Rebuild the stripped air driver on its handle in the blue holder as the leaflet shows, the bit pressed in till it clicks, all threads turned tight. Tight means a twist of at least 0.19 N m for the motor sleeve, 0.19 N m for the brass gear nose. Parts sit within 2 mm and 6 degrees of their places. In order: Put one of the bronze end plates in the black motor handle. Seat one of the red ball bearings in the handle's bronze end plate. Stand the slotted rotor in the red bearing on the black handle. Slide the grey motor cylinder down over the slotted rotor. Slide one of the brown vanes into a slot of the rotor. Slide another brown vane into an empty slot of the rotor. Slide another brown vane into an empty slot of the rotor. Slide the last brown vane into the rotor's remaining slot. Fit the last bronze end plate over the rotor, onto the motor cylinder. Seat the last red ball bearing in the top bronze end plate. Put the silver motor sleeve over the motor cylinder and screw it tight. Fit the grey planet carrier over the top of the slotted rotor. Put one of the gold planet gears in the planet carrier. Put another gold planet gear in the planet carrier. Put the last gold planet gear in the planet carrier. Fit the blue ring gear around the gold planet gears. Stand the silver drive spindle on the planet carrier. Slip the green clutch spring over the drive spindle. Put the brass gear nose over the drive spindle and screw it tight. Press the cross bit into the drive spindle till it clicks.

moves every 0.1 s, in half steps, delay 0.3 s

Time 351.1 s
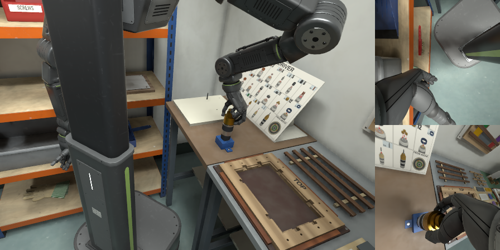C533 R552610437473596512588529462043t513512605i520567605m505567605r492536547l482535543e579518392 L381686435465558427488419442080t513510603i518411604m503410605r489410602l476412586e395568450

Ri500502500m500502500r500499503l500498504
Rr500499506l500499503
R498498499500492500500
R499498502500452500500l500500501
R499500504500406500500r500500502l500500501
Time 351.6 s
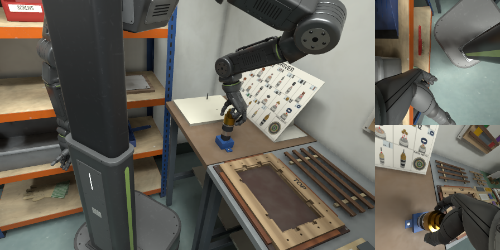C533 R551610437473596512588529462051t512508605i520571605m505571605r492535551l482533546e579519392 L381686435465558427488419442080t513510603i518411604m503410605r489410602l476412586e395568450

R498500506500372500500t500501500l500500501
R498500506500358500500l500500501
R498498506500354500500l501500502
R496498505500352500500
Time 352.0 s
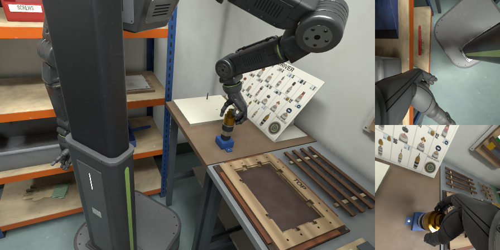C533 R551610437471596502595530491051t513507605i520571605m505571605r492534555l482533548e579517391 L381686435465558427488419442080t513510603i518411604m503410605r489410602l476412586e395568450

R494498505502352501500
R494498505501352503500l500500501
R493498502501354503500
R495498503502354501500
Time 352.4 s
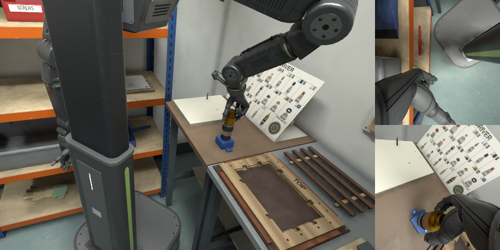C533 R551610437479595479569530566050t513508605i520571605m505571605r492534556l482533549e578512386 L381686435465558427488419442080t513510603i518411604m503410605r489410602l476412586e395568450

R493498502502356501500
R495498503502358501500
R496498501501360503500
R496498501501360503500e512504529
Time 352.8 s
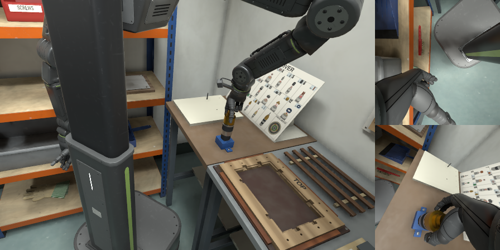C533 R551610437502595469495531595050t513508605i520571605m505571605r492534556l482533550e578507384 L381686435465558427488419442080t513510603i518411604m503410605r489410602l476412586e395568450

R494498500501358503500
R494498498501356503500
R495498496499354502500
R495498494497352501500
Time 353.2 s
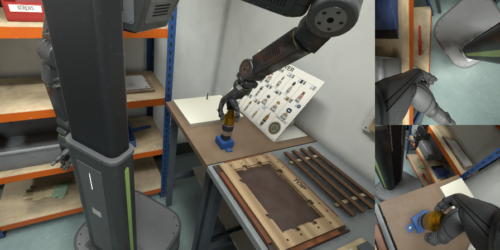C533 R551610437523595481427530561050t513508605i520571605m505571605r492534556l482533550e579507386 L381686435465558427488419442080t513510603i518411604m503410605r489410602l476412586e395568450

R497498495497352501500e512514548
R499498496497356501500
R501498498497392501500
R500498500497438501500
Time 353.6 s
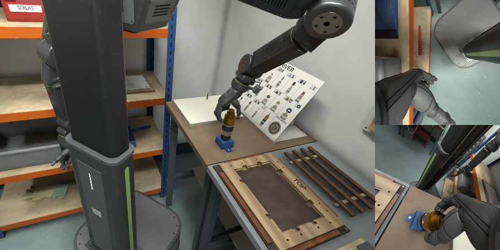C533 R551610437530595505406530485050t513508605i520571605m505571605r492534556l482533550e581509392 L381686435465558427488419442080t513510603i518411604m503410605r489410602l476412586e395568450

hold
hold
hold
hold
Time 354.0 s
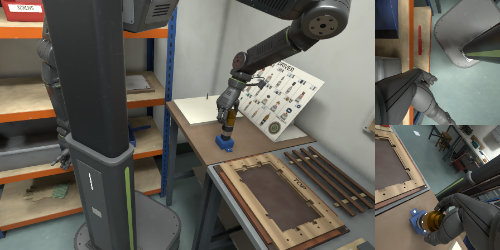C533 R551610437522596519428529437050t513508605i520571605m505571605r492534556l482533550e582511399 L381686435465558427488419442080t513510603i518411604m503410605r489410602l476412586e395568450

Rt500503500i500495500m500495500
hold
Rt500504500i500495500m500495500
Rt500504500i500495500m500495500
Rt500504500i500495500m500495500
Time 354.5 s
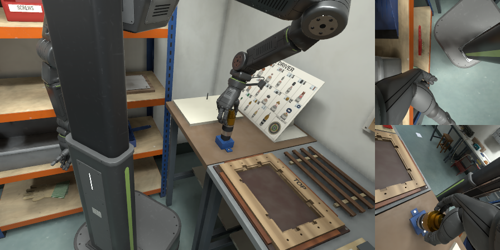C533 R551610437521596520430529435046t513509605i520568605m505568606r492534556l482533550e582511399 L381686435465558427488419442080t513510603i518411604m503410605r489410602l476412586e395568450

Rt500500499i499499500m500499500
Rt500505499i499498499m500498499r500500499l500500499
Rt501510498i499496499m500496498r500500497l500500498
Rt501512498i499494499m500494498
Rl501500498
Rt500511499i499492500m500493499r500500498l501500498
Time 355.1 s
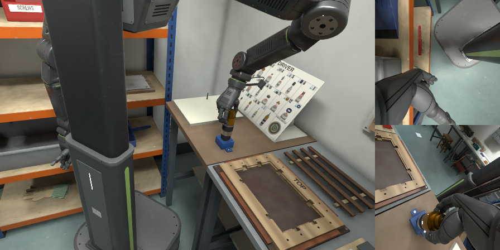C533 R551610437521596519430529435040t513512604i520565605m505565605r492534555l482533550e582511399 L381686435465558427488419442080t513510603i518411604m503410605r489410602l476412586e395568450

Rr500500498
R497498501501516498500i500493499r499500498l500500498
R497500503501560498500r499500498l500500498
R496500505501606498500
R498500506501634498500t502512498r500501498l500500498
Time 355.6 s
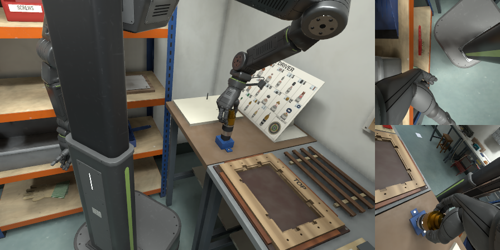C533 R551610437521596519429528435038t513513604i520564606m505564605r492534551l483533547e582511399 L381686435465558427488419442080t513510603i518411604m503410605r489410602l476412586e395568450

R500498506501644498500
R500498506501646498500
R503498505503646499500r500501498l500501499
R503500505503644499500
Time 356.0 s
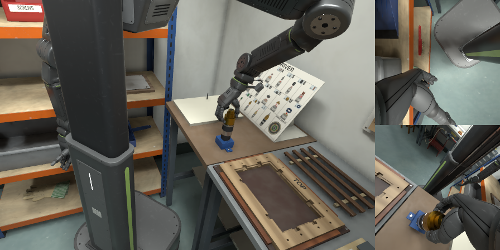C533 R551610437529596504406530485038t512513604i521564605m505564605r492534549l482533544e582510395 L381686435465558427488419442080t513510603i518411604m503410605r489410602l476412586e395568450

R503500503502642501500
R504500501502640501500
R504498501502640501500
R504500501501642498500
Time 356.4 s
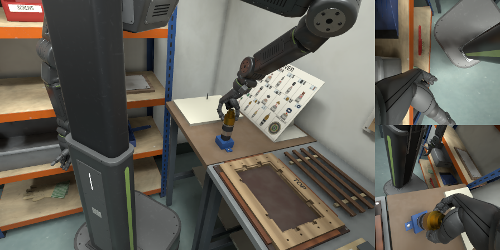C533 R551610437523595480427530561038t512513604i521564605m505564605r492535547l482534543e580508388 L381686435465558427488419442080t513510603i518411604m503410605r489410602l476412586e395568450

R504500499501646498500
R504500499501648498500
R503498497501648498500t504511498i498493499m500492498r500501500l500501500e502520513
R503500497501648498500
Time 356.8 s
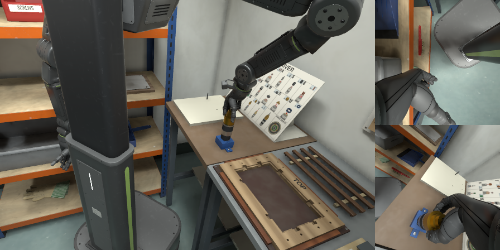C533 R551610437501595469495531595038t512514604i521564605m505565606r492535547l482534543e578507384 L381686435465558427488419442080t513510603i518411604m503410605r489410602l476412586e395568450

R501500496501648498500
R500500494499648497500
R498498493499646497500
R497498495498646499500e502538534
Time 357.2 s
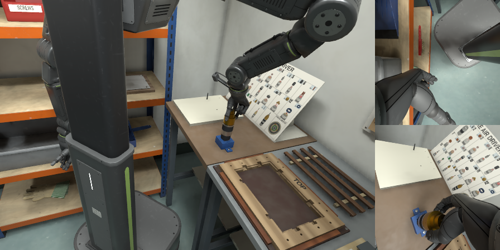C533 R552610437478595480569530566038t513513604i520564605m505564605r492536547l482535543e578510385 L381686435465558427488419442080t513510603i518411604m503410605r489410602l476412586e395568450

R495498494498636499500
R497498497498594499500
R496498499496550499500
Rt501512498m500493498
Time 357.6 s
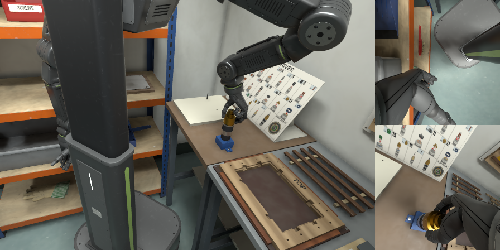C533 R552610437470595504595530491038t513513604i520564605m505564605r492536547l482535543e579516389 L381686435465558427488419442080t513510603i518411604m503410605r489410602l476412586e395568450

hold
R497498501500500500500
hold
hold
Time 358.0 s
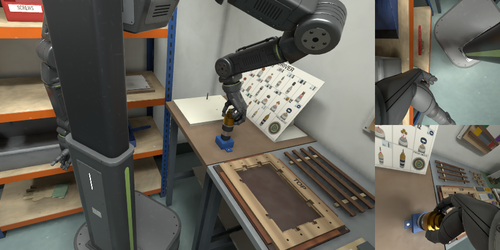C533 R552610437473596511587529461038t513513604i520564605m505564605r492536547l482535543e579519392 L381686435465558427488419442080t513510603i518411604m503410605r489410602l476412586e395568449

hold
Rt501511499
Rt500505500i500497500m500497500
Rt500499500i500501500m500501500
hold
Rt500498500i500501500m500502500
Rt500498500i500502500m500502500
Rt500497500i500503500m500503500
Rt500497500i500505500m500504500r500499503l500500502
Ri500503500l501498504
Rr500497504l500499503
Rr500498503l500499504
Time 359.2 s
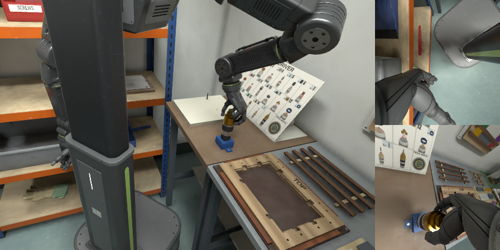C533 R552610437473596512588529461045t513510604i520568605m505568606r492536547l482535543e579519392 L381686435465558427488419442080t513510603i518411604m503410605r489410602l476412586e395568449

R499500502500470500500r500498503l500499504
R499500504500424500500r500500502l501499502
R498500506500382500500r500500502l501500501
R498500506500360500500
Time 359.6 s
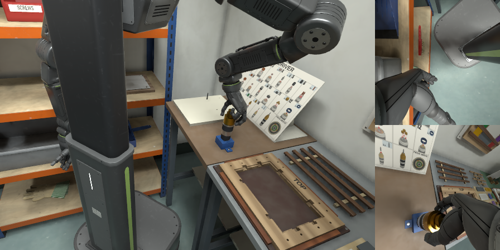C533 R552610437473596512588529461050t513508604i520571605m505571606r492533552l482534547e579519392 L381686435465558427488419442080t513510603i518411604m503410605r489410602l476412586e395568449

R496498505500354500500l500500501
R496498505500352500500r500501501
R494498505500352500500
R495498503500352500500
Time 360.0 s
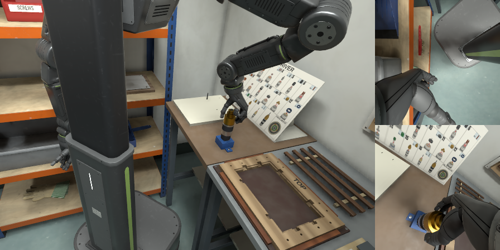C533 R551610437472596492593529523050t513508604i520571605m505571606r492533554l482533549e579516389 L381686435465558427488419442080t513510603i518411604m503410605r489410602l476412586e395568449

R493498502499352502500
R493498502501352503500
R493498502501354503500
R495498503501356503500
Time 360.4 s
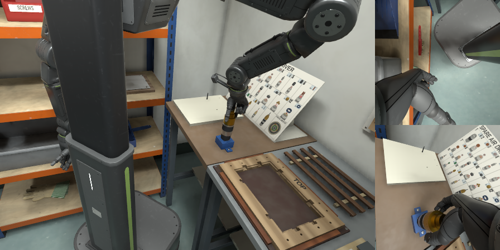C533 R551610437488595473543530585050t513508604i520571605m505571606r492534555l482533550e578510385 L381686435465558427488419442080t513510603i518411604m503410605r489410602l476412586e395568449

R496498501501358503500e509498519
R496498501501360503500
R494498500501360503500
R494498498501356503500
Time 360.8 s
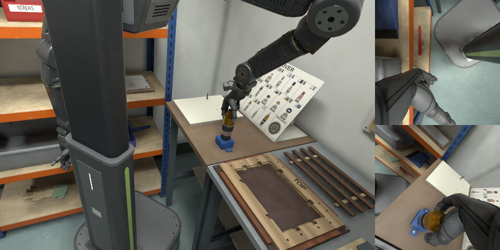C533 R551610437509595470473531591050t513508604i520571605m505571606r492534555l482533550e578507384 L381686435465558427488419442080t513510603i518411604m503410605r489410602l476412586e395568449

R495498496499354502500
R495498496499352502500e513514546
R497498495497352501500
R499498496497352501500
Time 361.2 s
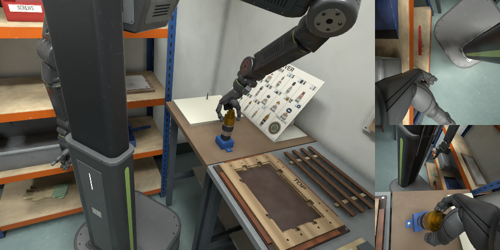C533 R551610437529595490411530533050t513508604i520571605m505571606r492534555l482533550e580508389 L381686435465558427488419442080t513510603i518411604m503410605r489410602l476412586e395568450

R499500496497374501500
R499500497497420501500
R498500499498462499500
hold
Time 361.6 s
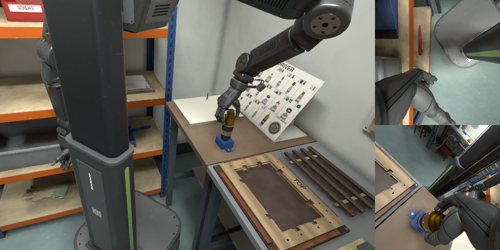C533 R551610437526595515417530454050t513508604i520571605m505571606r492534555l482533550e582510396 L381686435465558427488419442080t513510603i518411604m503410605r489410602l476412586e395568450

hold
hold
Rt500505500i500495500m500495500
hold
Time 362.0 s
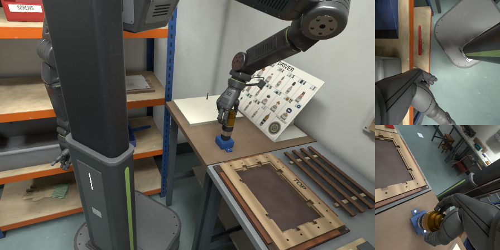C533 R551610437521596520431529434050t513508604i520571605m505571606r492534555l482533550e582512399 L381686435465558427488419442080t513510603i518411604m503410605r489410602l476412586e395568450

Rt500505500i500495500m500495500
Rt500504500i500495500m500495500
Rt500499500i500499500m500494500
Rt500503499i499498499m500498499
Rt500508499i499497499m500497498r500500499l500500498
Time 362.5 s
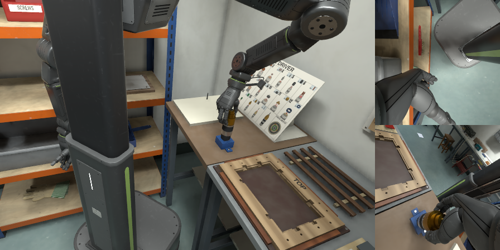C533 R551610437521596520431529434042t513512605i520567605m505566606r492534555l482533550e582512399 L381686435465558427488419442080t513510603i518411604m503410605r489410602l476412586e395568450

Rt501512498i499495499m500496498r500500497l501500498
Rt501510499
Rt501511499i500494500m500494499r500500498l501500498
Rr500500498
Rr500500498l500500498
R498498499500522500500i499494499r500500498l500500498
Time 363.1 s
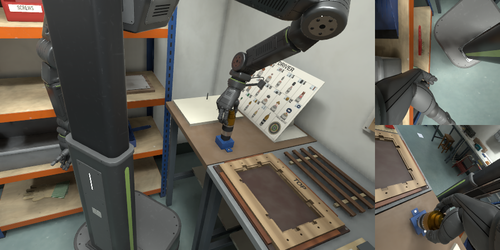C533 R551610437521596520431529434039t513514604i520565605m505565605r492534553l483533548e582512399 L381686435465558427488419442080t513510603i518411604m503410605r489410602l476412586e395568450

R497498501500566500500r500500498
R497498503500610500500t501512498r500500498l500500498e496484467
R498498506501636498500r500501498
R498498506501646498500
R500498506501648498500
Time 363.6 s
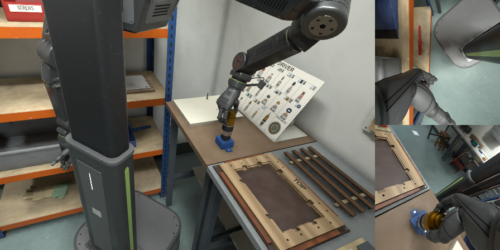C533 R551610437524596517423529443038t512514604i520564605m505564605r492534550l482533545e582511398 L381686435465558427488419442080t513510603i518411604m503410605r489410602l476412586e395568450

R500498506502648501500
R503498505502646501500m500493498r499501499l500501499
R503498503502642501500
R503498503503642499500
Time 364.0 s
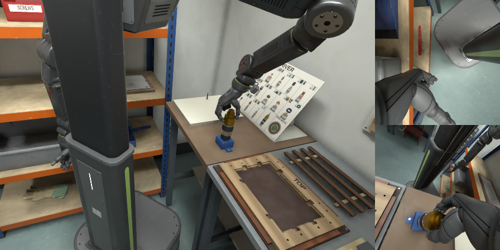C533 R551610437530595497405530506038t512514604i520565605m505565605r492534548l482533544e581509391 L381686435465558427488419442080t513510603i518411604m503410605r489410602l476412586e395568450

R504498501501642498500
R504500501503644499500t503511498i499493499r500501499l500501500
R504500501503646499500
R504500499503648499500
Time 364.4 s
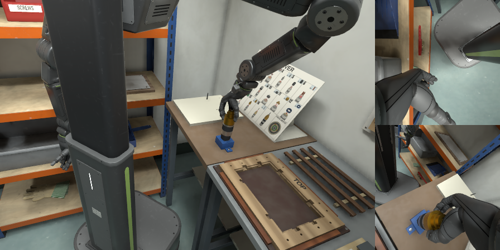C533 R551610437516595474450531581038t512514604i520565605m505565605r491535548l482534543e579507386 L381686435465558427488419442080t513510603i518411604m503410605r489410602l476412586e395568450

R504498499501648498500
R503498497501648498500e503528522
R501498496501648498500
R501498496499648497500
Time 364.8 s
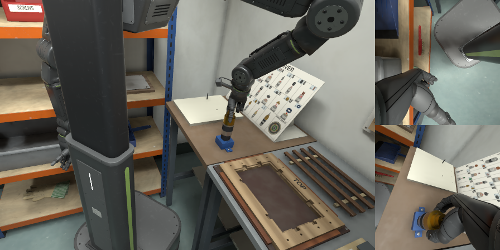C533 R551610437494595470517531594038t512514604i520565605m505565605r491536547l482535543e578508384 L381686435465558427488419442080t513510603i518411604m503410605r489410602l476412586e395568450

R499498496499648497500
R497498495499648497500
R497498495499634497500
R497498497498592499500
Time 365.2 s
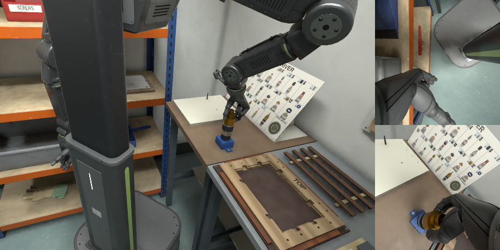C533 R552610437472595488587530539038t513514604i520565605m505565605r491536547l482535543e579513388 L381686435465558427488419442080t513510603i518411604m503410605r489410602l476412586e395568449

hold
hold
hold
hold
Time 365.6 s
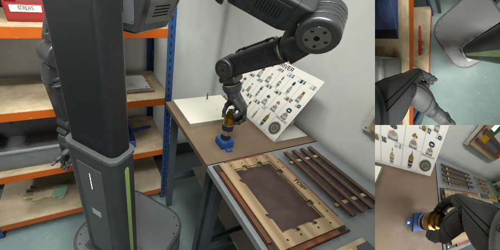C533 R552610437472596510590529467038t513514604i520565605m505565605r491536547l482535543e579518392 L381686435465558427488419442080t513510603i518411604m503410605r489410602l476412586e395568449

hold
Rt502507499i499496499m500496499
Rt500502500i500499500m500499500
Rt500499500i500501500m500501500
Rt500499500i500501500m500501500
Rt500498500i500502500m500502500
Rt500497500i500502500m500502500
Rt500496500i500504500m500504500
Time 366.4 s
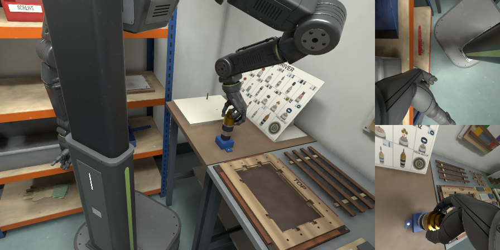C533 R551610437473596511588529462042t512512604i521567605m505567605r491536547l482535543e579519392 L381686435465558427488419442080t513510603i518411604m503410605r489410602l476412586e395568450

Ri500503500m500503500r500499502l500500501
Rr500499503l501498503
Rr500497504l500498504
R500500500500486500500i499500500r500499505l500499502
R499500502500442500500l500500501
R499500504500398500500r500501503l501500501
R498500506500366500500r500500502
